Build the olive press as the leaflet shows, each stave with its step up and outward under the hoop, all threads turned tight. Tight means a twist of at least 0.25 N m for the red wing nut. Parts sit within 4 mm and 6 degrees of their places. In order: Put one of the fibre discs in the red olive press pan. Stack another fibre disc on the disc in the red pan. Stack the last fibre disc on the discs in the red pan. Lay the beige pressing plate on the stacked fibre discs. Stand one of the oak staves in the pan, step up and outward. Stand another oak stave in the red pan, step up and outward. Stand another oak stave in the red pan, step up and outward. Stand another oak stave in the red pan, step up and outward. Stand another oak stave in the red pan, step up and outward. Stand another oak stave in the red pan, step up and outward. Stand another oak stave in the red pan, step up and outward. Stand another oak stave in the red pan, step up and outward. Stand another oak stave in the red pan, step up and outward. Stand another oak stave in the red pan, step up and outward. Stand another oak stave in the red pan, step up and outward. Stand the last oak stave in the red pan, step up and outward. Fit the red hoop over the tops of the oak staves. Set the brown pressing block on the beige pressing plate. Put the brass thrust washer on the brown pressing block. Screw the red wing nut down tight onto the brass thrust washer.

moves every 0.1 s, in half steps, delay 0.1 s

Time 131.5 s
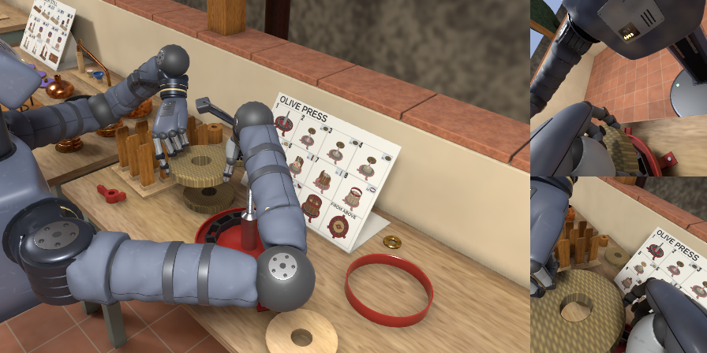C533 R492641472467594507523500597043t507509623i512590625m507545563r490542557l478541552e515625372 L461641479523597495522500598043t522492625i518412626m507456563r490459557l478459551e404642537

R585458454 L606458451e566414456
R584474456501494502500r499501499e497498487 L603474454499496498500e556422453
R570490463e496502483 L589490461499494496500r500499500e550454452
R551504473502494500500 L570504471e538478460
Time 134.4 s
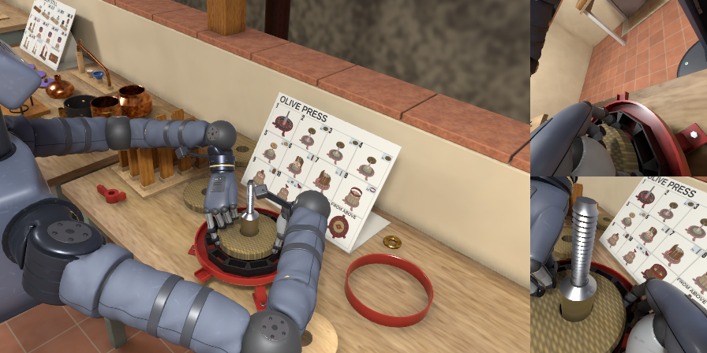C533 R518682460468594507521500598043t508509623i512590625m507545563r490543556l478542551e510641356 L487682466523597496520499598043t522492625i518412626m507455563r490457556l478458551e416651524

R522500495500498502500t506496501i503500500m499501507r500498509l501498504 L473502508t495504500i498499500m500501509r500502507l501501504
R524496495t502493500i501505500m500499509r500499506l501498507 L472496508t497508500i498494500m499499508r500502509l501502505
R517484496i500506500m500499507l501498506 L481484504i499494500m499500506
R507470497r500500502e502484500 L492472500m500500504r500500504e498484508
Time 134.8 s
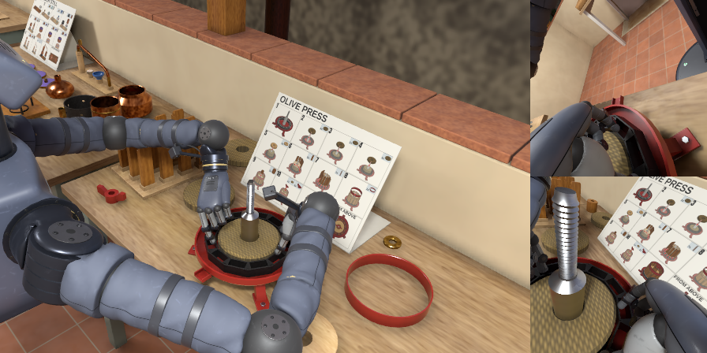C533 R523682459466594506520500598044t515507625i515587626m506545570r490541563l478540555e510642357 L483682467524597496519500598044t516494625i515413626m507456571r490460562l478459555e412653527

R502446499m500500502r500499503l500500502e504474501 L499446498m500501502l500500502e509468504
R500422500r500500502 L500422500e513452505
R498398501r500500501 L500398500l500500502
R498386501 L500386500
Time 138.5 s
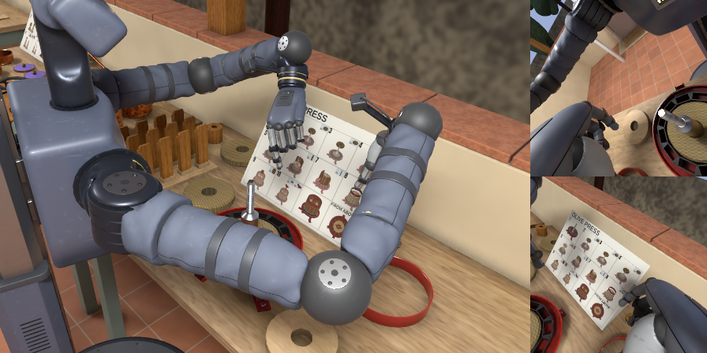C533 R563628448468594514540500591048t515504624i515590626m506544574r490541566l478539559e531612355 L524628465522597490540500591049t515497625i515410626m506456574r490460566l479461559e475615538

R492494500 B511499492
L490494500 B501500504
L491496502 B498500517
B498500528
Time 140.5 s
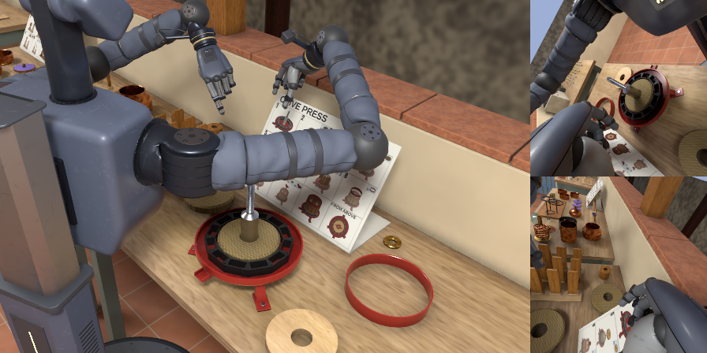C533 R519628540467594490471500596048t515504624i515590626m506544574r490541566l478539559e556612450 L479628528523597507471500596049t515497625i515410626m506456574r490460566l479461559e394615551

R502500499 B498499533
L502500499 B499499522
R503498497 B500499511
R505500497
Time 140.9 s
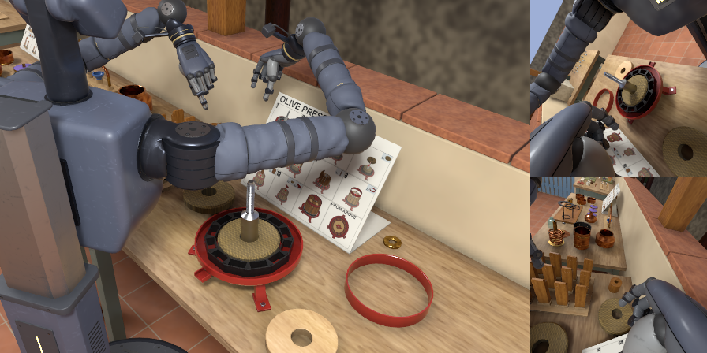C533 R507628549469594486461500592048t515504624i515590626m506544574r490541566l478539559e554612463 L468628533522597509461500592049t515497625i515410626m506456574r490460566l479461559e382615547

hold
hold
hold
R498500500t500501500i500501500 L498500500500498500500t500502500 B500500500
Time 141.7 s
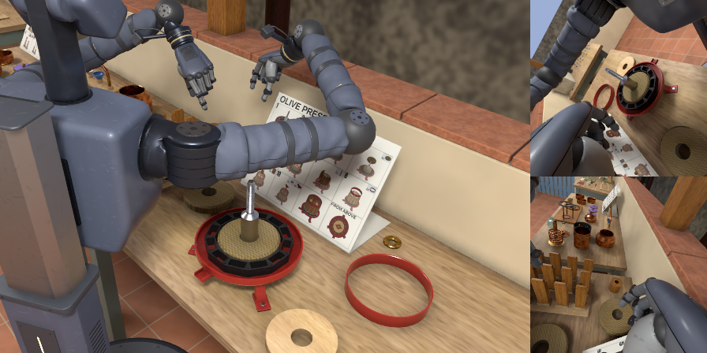C533 R507630549468594487462500592044t515507624i515588626m506544574r490541566l478539559e554613462 L468629533520597511454499589047t515496625i515413626m506456574r490460566l479461559e379616547

R487558476500512500500t500503500i500498500m500500499 L487560493489422510500t500498500
R485570474500514500500t500508500i500494500m500500497r500500498l501500498 L488570489485408511500
R486576472500516500500t500501500i500501500m501500500r500499500l501500500 L491576488481402510500t500498500
R484576472500516500500t500497500i500500499m500500501 L493576488478402507500t500498500
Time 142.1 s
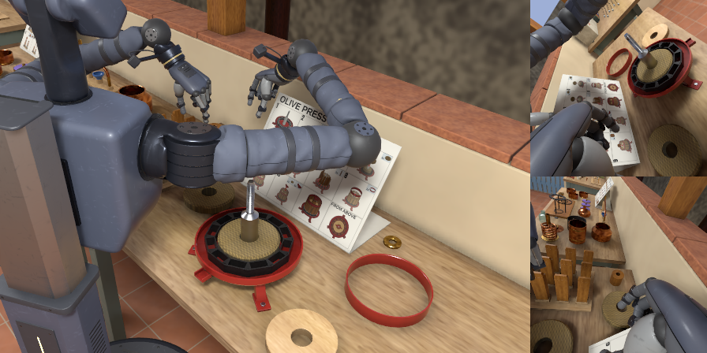C533 R504641545468594489469500595038t515511624i515585626m506544573r490541565l478539559e556616455 L465642532507599512414500552044t515494625i515415626m506456574r490460566l479461559e369621547

R484576472500514500500i500502500 L493578488475402502500t500501500i500499500
R486576472500514500500r500500501 L491576488476402498500t500498500i500504500m500500499r500500499l500500499
R486574472500514500500t500499500 L486576489475400494500t500499500i500500499m500500501r500501500l500500501
R484574472500516500500e502506472 L483576492476400488500i500502500m501500500r500500499l500499500
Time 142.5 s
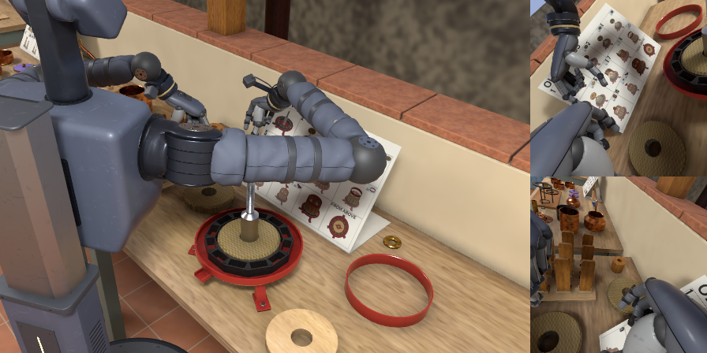C533 R501658539467594493480500598041t515508624i515586626m506544574r490540566l479539559e558620447 L463658528501600496401500483043t515493625i515415626m506456574r490460566l479461559e362628546

R484574474500516500500 L479576495479400485500t500493500i500506500m500500498r500500498l500500498
R484574472500516500500 L473574500483400484500t500499499i500499500m500500499r500499500l501500500
R486576472500516500500 L469574503488402483500m500500501r500500501l500501501e500584463
R486574472500514500500 L466572506491406484500e503580460
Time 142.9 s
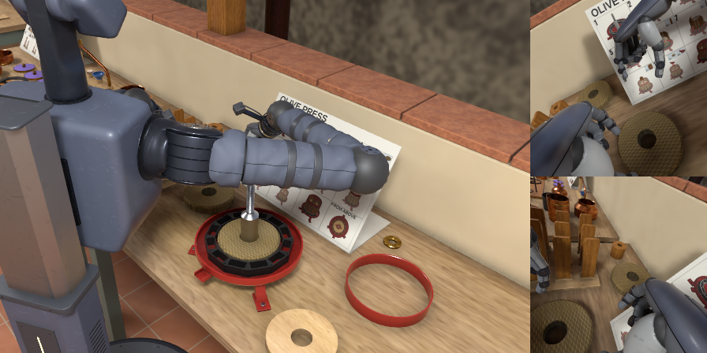C533 R498674533466594497492500600041t515508624i515586626m506544574r490540566l479539559e558623441 L459675527518597486438500421036t515489625i515420625m506456573r490460565l479461558e359644540

R487566476500512500500 L468564507497422487500t500502500m500500501e507570461
R490556483500510500500 L473556508500440492500e506556464
R494544490 L484544507501464496500e503536476
R499532496 L493534503500486498500
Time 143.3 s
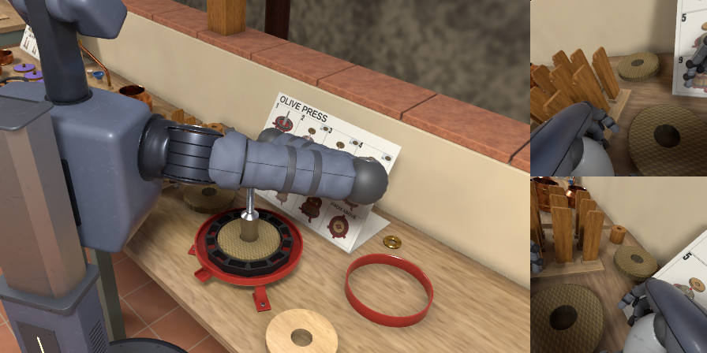C533 R495688528465594500501500600041t515508624i515586626m506544574r490540566l479539559e557627439 L453688528533594497491500400041t515492624i515415625m506456574r490460566l478461560e360659532

R500518500 L498518500500496500500
hold
L500500500
hold
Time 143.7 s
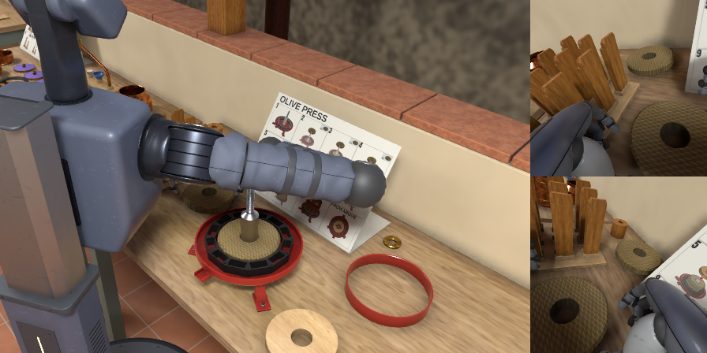C533 R495693528465594500502500600041t515508624i515586626m506544574r490540566l479539559e557629439 L452693529534594500498500400041t515492624i515415625m506456574r490460566l478461560e359662530

R500502500 L500502500
R500512500 L502512500
R498526500 L502526500
R496540499 L504540501
R492546500 L506546499
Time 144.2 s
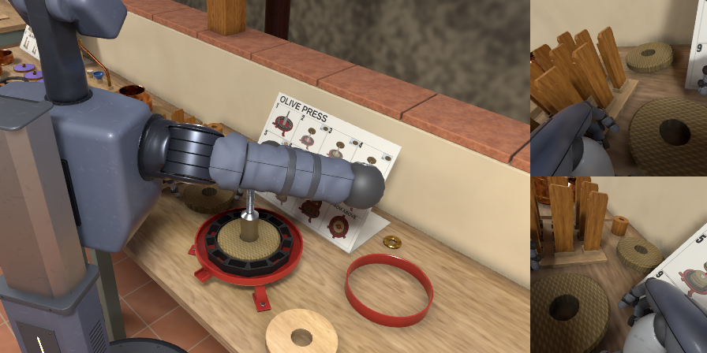C533 R494696528466594500502500600041t515508624i515586626m506544574r490540566l479539559e557630440 L452696529534594499498500400041t515492624i515415625m506456574r490460566l478461560e359663529

R484534500 L516534500e512508494
R475514500 L525514500
R473502500 L529500500
R475498500 L523498497
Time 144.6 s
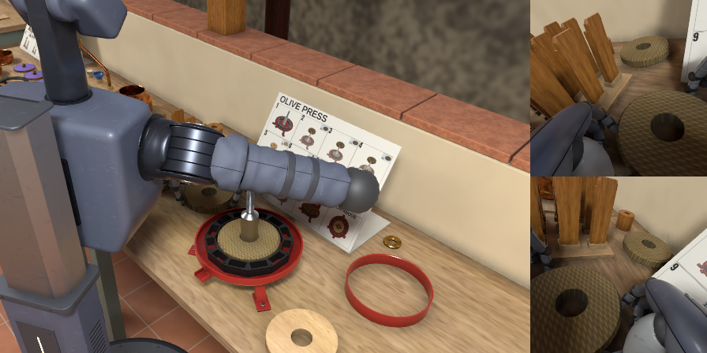C533 R491702528466594500502500600042t515508624i514586626m506544574r490540566l479539559e555634442 L456702529534594500498500400042t514493624i515415625m506456574r490460566l478461560e361665527

R480498499502500500500t501504500i501497500 L517498498
R486496499t503509500i502491500m500500497r500501498l500500498 L511496498t504498501i502501501
R488488499t505511500i504489500r500500497 L509488498t507497501i503502501
R488476499500498502500m500500497l501500497 L508476500i503503501
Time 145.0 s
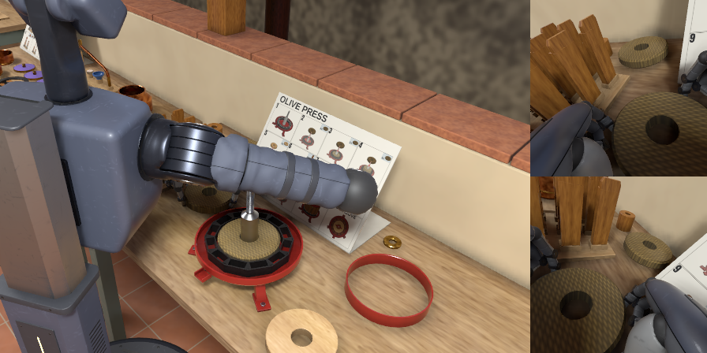C533 R490702528467594501503500600044t510507624i512589625m506544573r490540565l479539558e555636443 L458702529533594500499500400045t510494624i512412625m506456574r490460566l478461560e364665527

R487452501m500500497r500500497 L508452500t506495501i503505501
R485430503i503491501m500500497r500500497l501500498e507470506 L505428503t505491500i503510500m500500497r500500497l501499498e515474522
R481408510i503492501m500500497l500500498 L502406509t505490500i503511500e516462528
R477394519t505507501i503493501m500500497r500500497l500500498 L498392516500500498500m500500497r500500497l501499497e518458531
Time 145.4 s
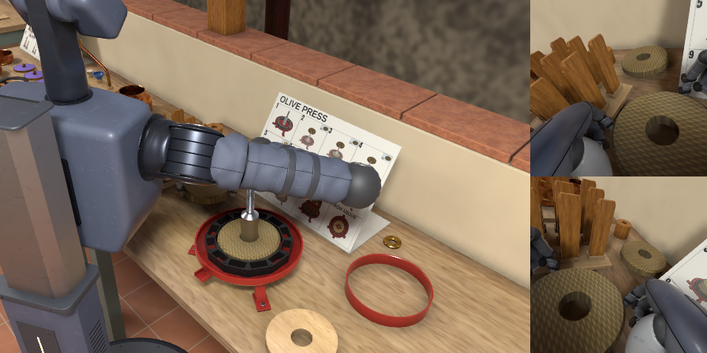C533 R489691529467594501503500600042t510509624i512588625m506544569r490540562l479540556e556632443 L457692530533594500499500400044t510494624i512413625m506456573r490460565l479461559e365663530

R473386527501494502500t505508500i503491500m500500497l500500498 L495384523m500500497r500500497l501500497e515454532
R470384530m500500497r500501497l500501498 L490384526m500500497r500500497e513450532
R468384534m500500497l500501498 L487384530m500500497r500500497l500500498e506436536
R465386535m500501498r500501498 L486384534m500500497r500500497l500500498e493400548
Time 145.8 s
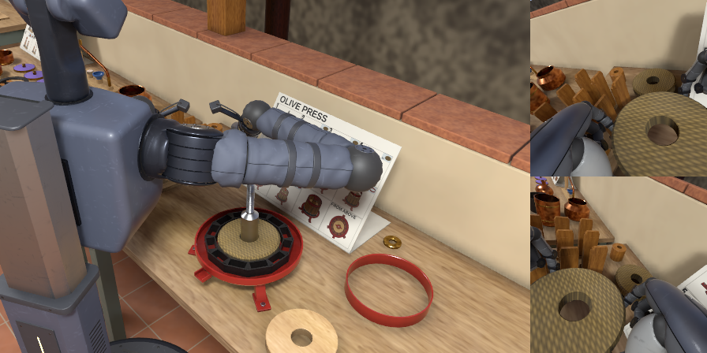C533 R486668535467594501502500600042t509509624i512587625m506544565r490540559l479540553e557625448 L454668535533594500500500400043t509493624i512413625m506456569r490460561l479461556e368653536

R463386535i503492501r500501499l500501499 L483384537e476366552
R463386537t506506501i503494501r500502499 L483384537m500500497r500499497l500499498e468348542
R461388536t506505501i503494501m500500501r500501500 L482388535e459350525
R461392534500498502500t506506501i503492501m500500502r500501501l500500501 L482392535m500500497l500499498e457366510
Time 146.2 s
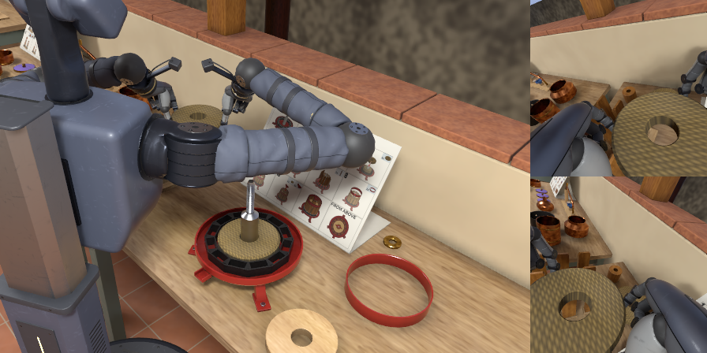C533 R481645543467594501502500600042t509509624i512588625m506545564r490542557l478541552e554619461 L449645543533594500500501400043t509493624i512413625m506456566r490460558l479460553e363628546

R465406529t506508500i503491500m500500501r499500500 L487406530
R470424524t506509500m500500499r499501499l501500500 L490422524m500499498r500499499l500499499e478444497
R476446515l500500499 L496446516e488466497
R482466508 L502466509
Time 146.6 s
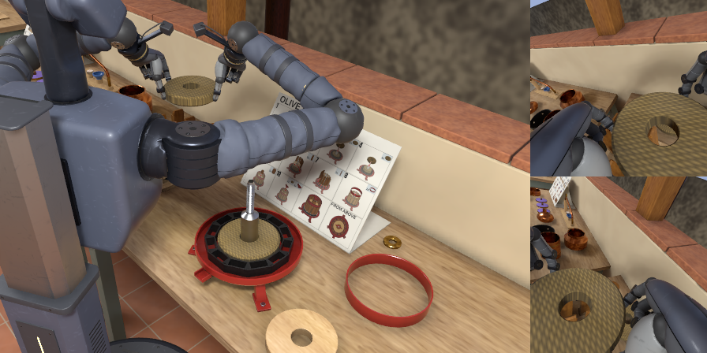C533 R477628549467594501503500600042t509509624i512588625m506545564r490542557l478541552e550611473 L445628550533594500500500400044t509493624i512413625m506456563r490459557l478459552e356608547

R485482503m500500499 L506482501r499499499
Rt506508500 L507492497500504498500
L507496497
hold
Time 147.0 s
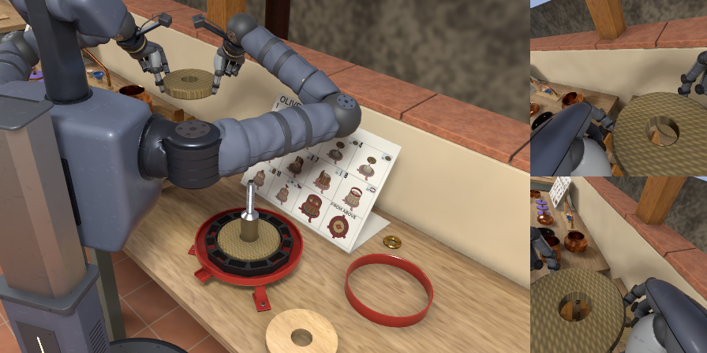C533 R477625550467594500503501600042t509509624i512588625m506545563r490543557l478541552e548609475 L445625551533594500499500400044t509493624i512413625m506455563r490458556l478458551e355606546

Rt506507501i503492501
Rt506506501m500500501l501500500 B497500494
Ri503493501r500500501 B493500482
Rt506508500i503491501 B488500468
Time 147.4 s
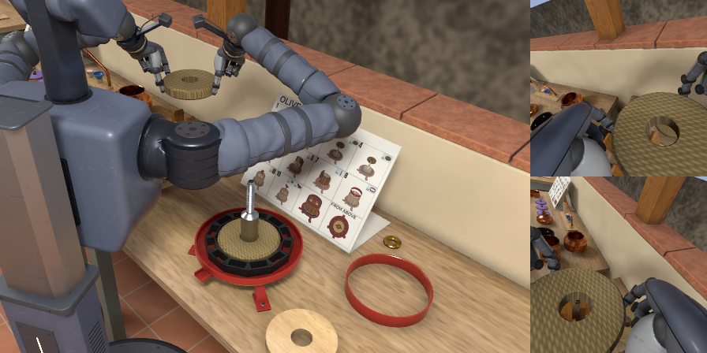C533 R477625549467594501504501600042t509509624i512588625m506545564r490543557l478541552e548609474 L445625550533594500499500400044t509493624i512413625m506455563r490458556l478458551e355606546

R490496491r500500499 L511494490 B483501456
R492496492501498502500i503490500m500500499 L512496491 B478501445
B475502436
B472502430
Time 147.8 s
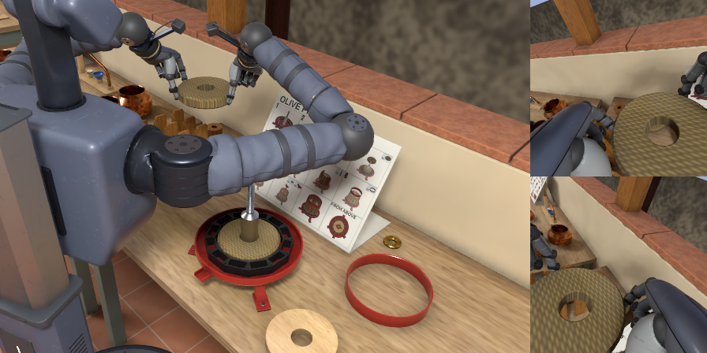C533 R490625533467594505518501598042t509509624i512588625m506545564r490543556l478541551e550609452 L459625538533594495485500401044t509493624i512413625m506455563r490458556l478458551e367606546

R486496497 L508496494 B470502425
R486496497 B469502422
B469503420
B469503421
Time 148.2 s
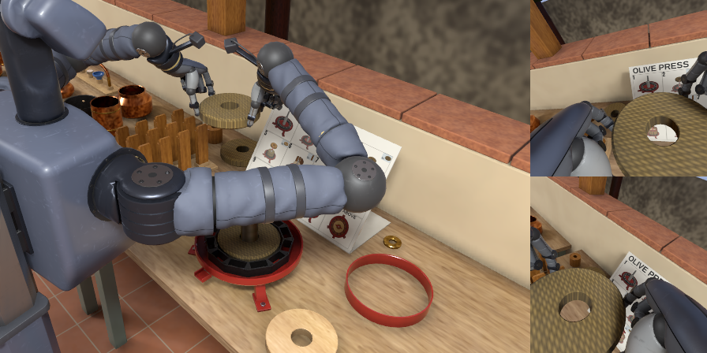C533 R504625506469594512537501593042t509509624i512588625m506545563r490543556l478541551e547609411 L474625517531594489466500406044t509493624i512413625m506455563r490458556l478458551e388606543

B470502427
B473502434
B476502441
B480502449
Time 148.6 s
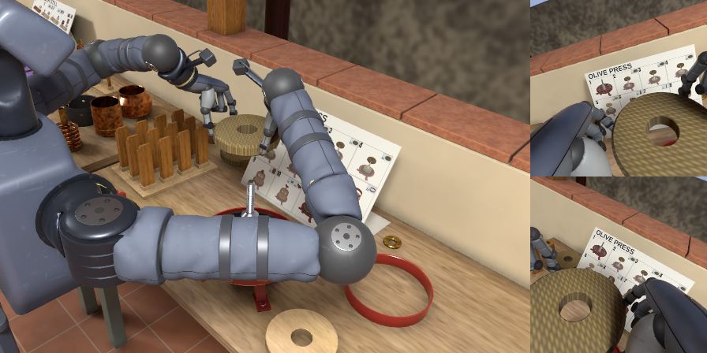C533 R514625470472594519558500581042t509509624i512588625m506545563r490543556l478541551e534609371 L488625488528594482444500417044t509493624i512413625m506455563r490458556l478458551e408606535

R488498507 L505498495 B484501462
L503498497 B489501474
R487498511 B494501487
R487498513 L502498499
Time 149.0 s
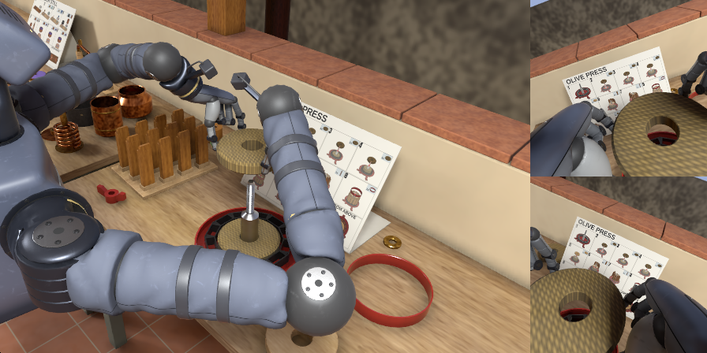C533 R515625454474594522566500575042t509509624i512587625m506545563r490543556l478541551e523609351 L491625475526594479436500423044t509493624i512413625m506455563r490458556l478458551e418606529

hold
hold
hold
hold
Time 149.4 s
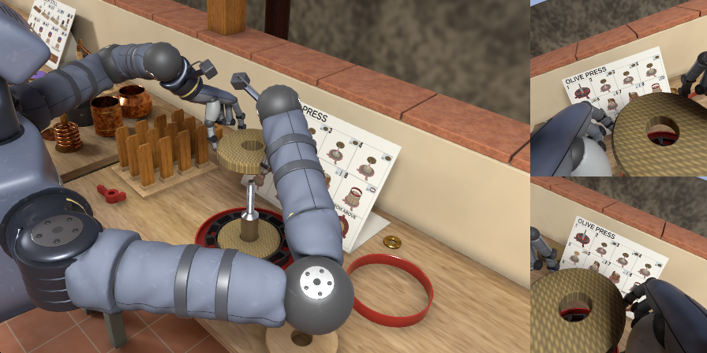C533 R515625454474594522566501575042t508509624i512587625m506545563r490543556l478541551e523609350 L491625475526594479436500423044t509493624i512413625m506455563r490458556l478458551e418606528

hold
hold
R488508506 L506508493 B500500500
R489520502 L506520491
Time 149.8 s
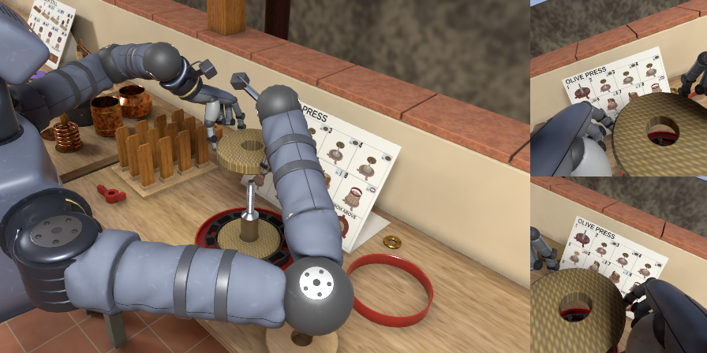C533 R515625454475594522566501575042t508509624i512587625m506545563r490543556l478541551e523609350 L491625475526594479436500423044t509493624i512413625m506455563r490458556l478458551e418606528

R490538500 L507538487499504498500
R490550498502498500500 L507550487499506498500
R490544500 L507544489
R489528504 L504530491
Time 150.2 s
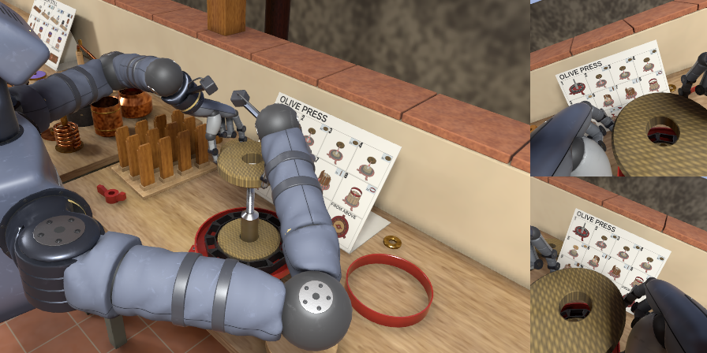C533 R515634453475594522567500574041t509509624i512588625m506545563r490543556l478541551e522613348 L491634474525594479435500424044t509493624i512413625m506455563r490458556l478458551e418610529

R488512506 L502514490
hold
hold
hold
R488510506501496502500t506507500i503492501 L504510493498502500500
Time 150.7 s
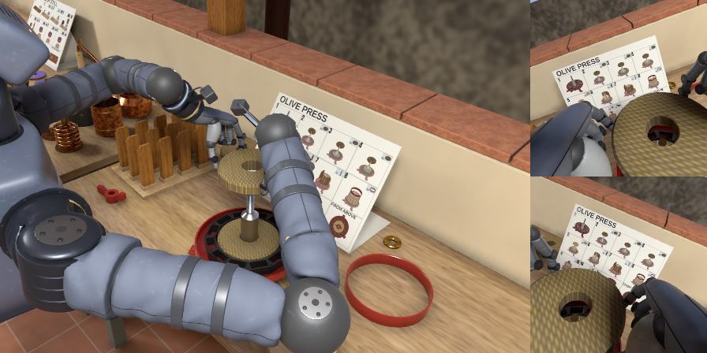C533 R515637453475594522567500574041t509509624i512587625m506545563r490543556l478541551e522615346 L491637474526594479435500424044t509493624i512413625m506455563r490458556l478458551e418613529

R487528505499496504500m500500501 L504526493496502501500
R487554505r500500501 L504554493
R488576506t506507500i503491500 L504576493498504500500e489538504
R488590506t506508500r500501500 L502588490
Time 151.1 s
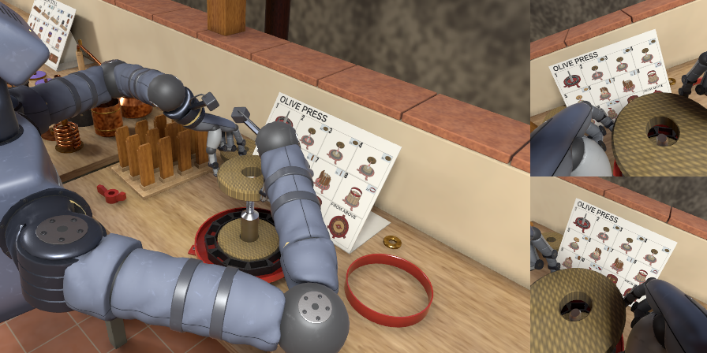C533 R515643453474594521567502574041t509510624i512588625m506545564r490543556l478541551e522618346 L491643474524594477435499424044t509493624i512413625m506455563r490458556l478458551e417617529

R488590506m500500499 L502588490
R487584505t506507501r500500499 L502584490
R488578506t506506501i503493501e494528499 L504578493
R488580506t506504501i503494501m500500501r500499501l500500501 L504578493e491540494
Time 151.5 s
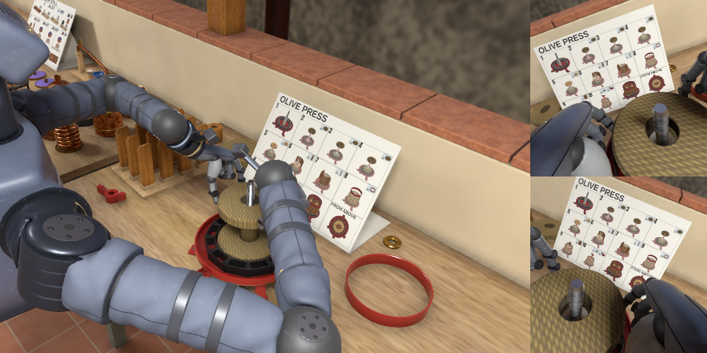C533 R515662452474594521567502574041t509510624i512588625m506545563r490543557l478541552e520626344 L491662474524594477435498424044t509493624i512413625m506455563r490458556l478458551e414627529

R488580506t506506500i503493501m500500502 L504578493e491538494
R488562506t506508500i503491501 L504562493e493530494
R488538506m501500500r500500499 L504538493
R488516506m500500499l500500499 L504514493
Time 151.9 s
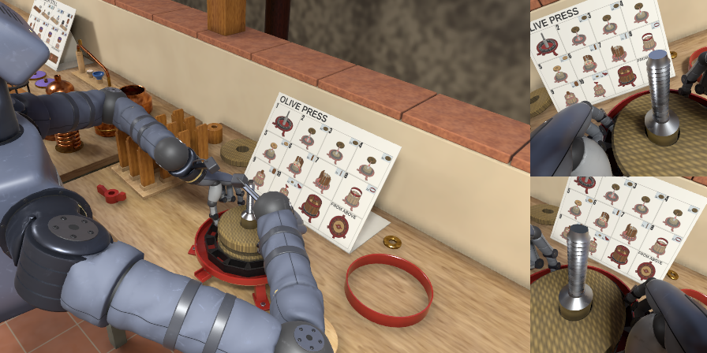C533 R515678452474594521567502575041t509510624i512588625m506545565r490542558l478541552e518632343 L491678474524594477435498424044t509493624i512413625m506455563r490458556l478458551e412634528

hold
Rm500501499r500501499
hold
R490500506i503491500m500500499 L504498493r500499500
R499500498t506504500i503494500m500499502r500499502l501500501 L496498501t506494501i503507501m500500502r500500501l501501501
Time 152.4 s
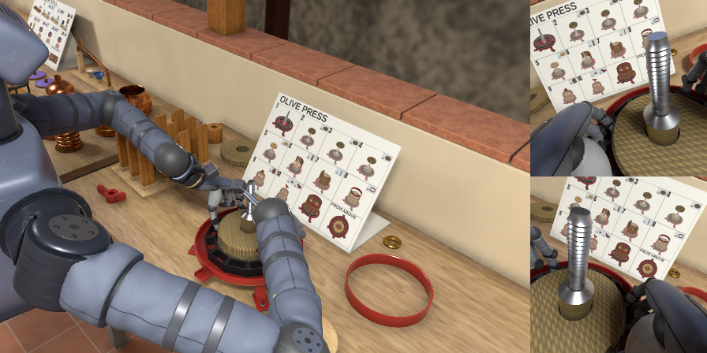C533 R515680452474594521567502575041t509510624i512588625m507545563r490543556l478541551e518633343 L491680474524594477435498424044t509493624i512413625m506455563r490458556l478458551e411636528

R509500490t506498500i503499500m500500506r500496504l501498503 L486498509t506500501i503501501m500501506r500501506l500500503
R516498483t504493500i502503500m500497509r500498508l501498507 L478496515t505504500i502496500m500503509l500502504
R521492482t502492500i501505500m500499508r500499507 L478494517t503506500i501493500m500501508r500502508l501502507
R515482487m500500505 L485484513i500495500m500500506r500501505l501502505
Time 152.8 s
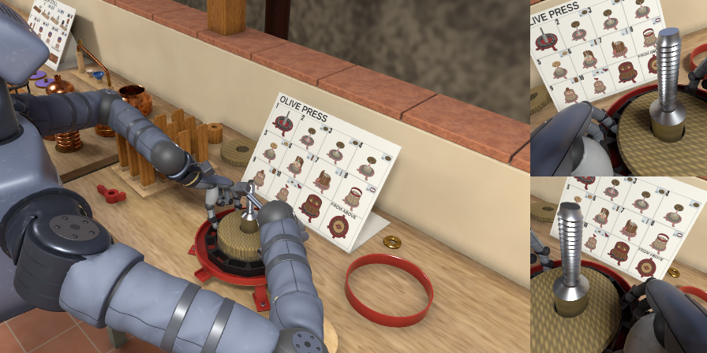C533 R517680450473594521566502575041t515509624i515586625m507544569r490540561l479539555e518632340 L489680475525594476434498425042t514492625i515414626m506457568r490459561l478459554e408635530

R505472495m500501503r500500502l500500502 L494474509t500502500i500499500r500501503
R501460494498502500500r500500501 L500474516500498502500r500500501l500500501
R502450490r500500501 L503484533501494502500r500500501
R508440485497504495500 L504494571503488503500e472478516
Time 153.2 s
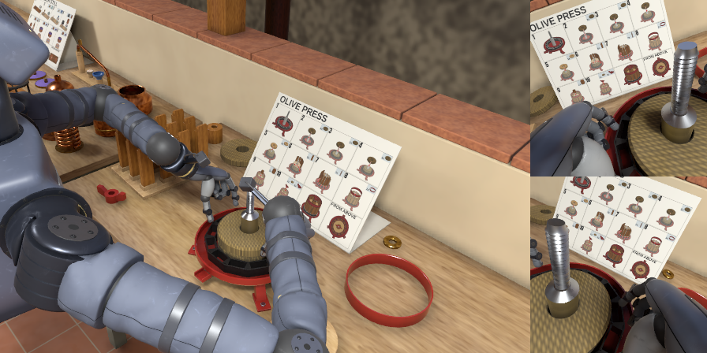C533 R519676449473594521566502575049t515503624i515590625m507544574r490540565l478539559e518629339 L487676478525594476434498425048t515497624i515410626m506457574r490460565l479461559e405633532

R509436479494508492500 L504504608507482506500e461478518
R510434476492510492500 L505512630508480510500e459478517
R513436472492510490500 L507516637507478512500
R513438472490508489500 L509518640507478512500
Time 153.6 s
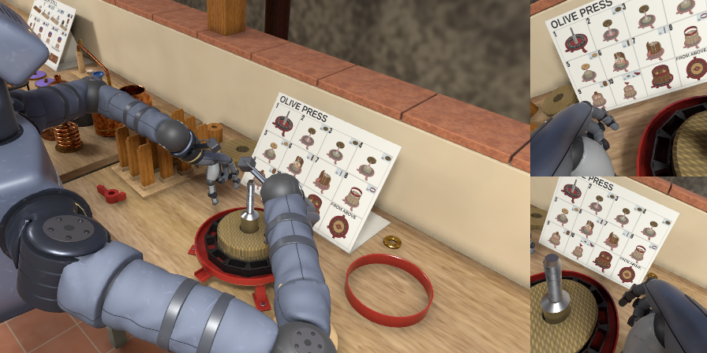C533 R521661444478596519570502571049t515503624i515590625m507544575r490540566l478539559e518623337 L488676499522596483443499418048t515497624i515410625m506457574r490460566l478461559e398629535

R513438472488508489500 L509520638509478512500
R513438472486508489500 L509522640509478514500e500490502
R513438472487510487500 L511522638509478514500e513490499
R511436472488510489500 L513522639509478514500e524494495
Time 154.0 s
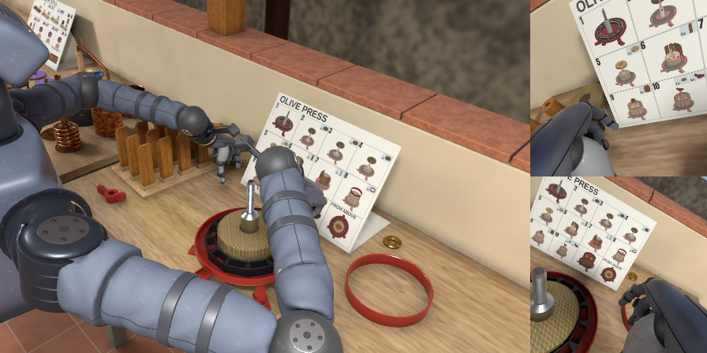C533 R523650439486598513574501567049t515503624i515590625m507544575r490540566l478539559e519617336 L489680525516598491456498410048t515497624i515410625m506457574r490460566l478461559e395627536

R511436472488510491500 L515522637509478514500e537498490
R513438472488508491500 L515524637507480514500e551502485
R512442474490508491500 L517528631506480512500e558506479
R511452478493508494500 L515528612504484507500e559508477
